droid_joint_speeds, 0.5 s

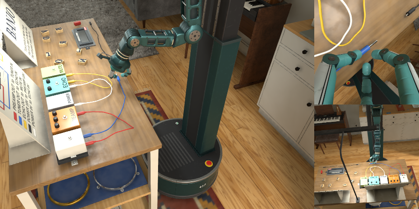R joints 10 -14 113 -3 -65 139, 332 -121 871, -6 -47 -88, -92 -33 24, 23, tips 0 -20 152, 17 10 152, -17 10 153. Torso joints 786. Base. Camera 675 926 1668, -35 -65 -68, -89 46 1

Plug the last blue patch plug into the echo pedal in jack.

[0.10, 0.03, -0.30, 0.04, 0.28, -0.07, 0.84, 0.000, 0.000, 0.000, 0.000, 0.000, 0.000, 0.000, 0.000, 0.000, 0.000, 0.000, 0.000, 0.000]
